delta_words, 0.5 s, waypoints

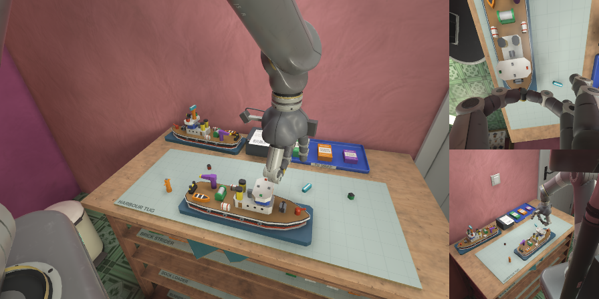R 119 349 438, 2 100 2, 52 -3 86, 8, tips 0 -18 158, 30 97 176, 0 13 160, -30 95 176. Base. Camera 505, -3 53 85, 100 5 0

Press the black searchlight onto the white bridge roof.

R left 27 down 21 near 9 ccw 11 close 8t500504498i500500500m500494496r500500500 B500500500
